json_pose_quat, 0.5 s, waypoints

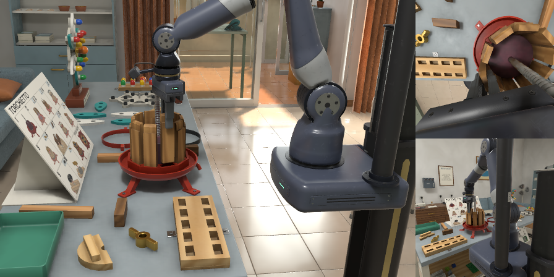R 473 -31 202, 0 1 -100, 32 -95 -1, 15. Base. Camera 516 1128 587, -12 -93 -35, -99 12 2
{"arm": {"position": [0.473, -0.031, 0.202], "rotation": [0.005, -0.987, -0.161, -0.001], "gripper": 0.015}, "base": [0.000, 0.000, 0.000]}

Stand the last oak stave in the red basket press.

{"arm": {"position": [0.475, -0.034, 0.185], "gripper": 0.000}, "base": [0.000, 0.000, 0.001]}
